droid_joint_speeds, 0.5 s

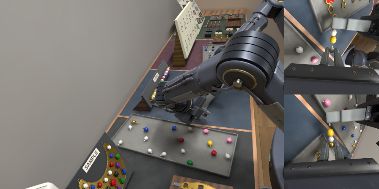R joints 24 41 53 116 -66 19 -80, 469 12 893, 36 61 -71, 36 61 71, 15. L joints -1 36 5 96 20 70 -31, 410 57 894, -36 -61 -71, -36 -61 71, 13. Torso joints 426. Base. Camera 205 719 1440, 49 -69 -53, -85 -50 -14

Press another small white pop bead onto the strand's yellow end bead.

[0.00, 0.00, 0.00, 0.00, 0.00, 0.00, 0.00, 1.00, -0.01, 0.03, 0.00, -0.03, 0.00, 0.00, 0.01, 1.00, 0.000, 0.000, 0.000, 0.000]
